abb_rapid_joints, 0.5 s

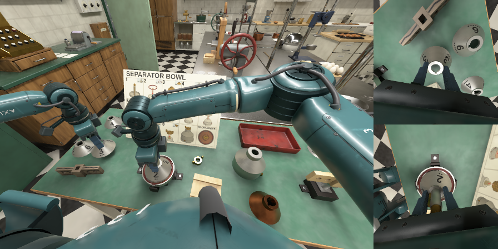R joints 98 -12 -100 90 97 -79 -1, 314 147 965, 0 0 -100, 98 19 0, 36. L joints 111 84 -119 113 -91 80 -14, 373 405 951, 1 -2 -100, 69 73 -1, 37. Torso joints 420. Base. Camera 110 13 1352, 71 11 -69, 15 -99 0
T_ROB_R: MoveAbsJ [97.5,-11.9,-100.1,89.9,97.4,-78.5,-0.5], vmax, fine, tool0;
T_ROB_R: g_MoveTo 35.8;
T_ROB_L: MoveAbsJ [110.9,83.5,-119.2,113.1,-90.6,80.2,-14.3], vmax, fine, tool0;
T_ROB_L: g_MoveTo 36.7;
Set_torso [419.7];
Set_base [0.0,0.0,0.0];

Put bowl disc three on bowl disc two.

T_ROB_R: MoveAbsJ [97.2,-11.9,-100.4,89.9,97.4,-78.4,-1.0], vmax, fine, tool0;
T_ROB_R: g_MoveTo 26.4;
T_ROB_L: MoveAbsJ [111.6,83.6,-118.4,113.4,-90.1,81.9,-14.6], vmax, fine, tool0;
T_ROB_L: g_MoveTo 0.4;
Set_base [0.0,-0.2,0.0];
